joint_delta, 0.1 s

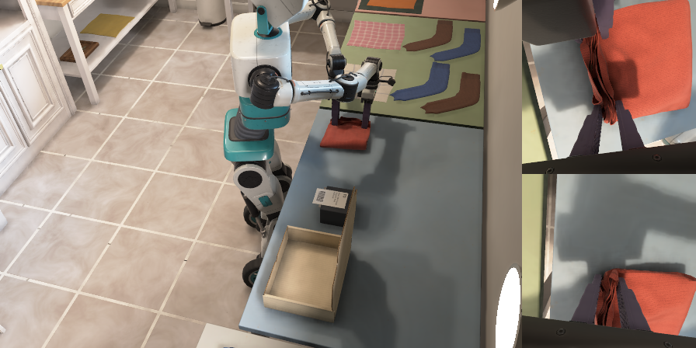R joints 75 -16 -100 46 -98 91 82, 455 56 18, -8 -24 -97, -29 -92 25, 27. L joints 79 42 -109 120 -108 57 -116, 332 87 18, -2 -26 -97, -31 -92 25, 24. Torso joints 378. Base. Camera 92 -1706 1452, -4 72 -69, 100 -1 -7

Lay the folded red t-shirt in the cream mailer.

R500501497501499502502496 L498496500499496498504497
